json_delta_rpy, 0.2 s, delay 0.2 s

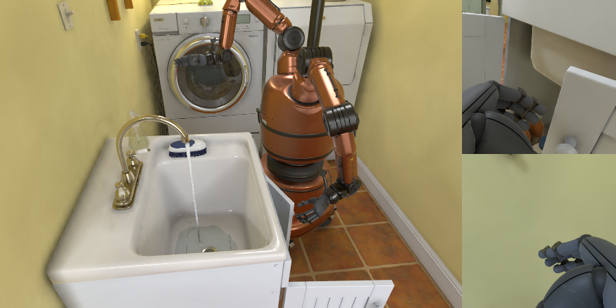R 543 -85 1070, 51 86 7, 86 -50 -11, 81, tips 13 -10 103, 18 89 104, 3 90 105, -11 90 102. L 138 508 659, 81 -30 -51, -35 -94 0, 48, tips 13 -9 104, 17 -70 105, 3 -70 105, -11 -71 102. Camera 457 1294 1483, -7 -82 -56, -99 10 -2

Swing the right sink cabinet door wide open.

{"left": {"position": {"x": 13.7, "y": 6.4, "z": 5.6}, "rotation": {"roll": 0.0, "pitch": 0.0, "yaw": -8.1}, "grip": 0.67}}
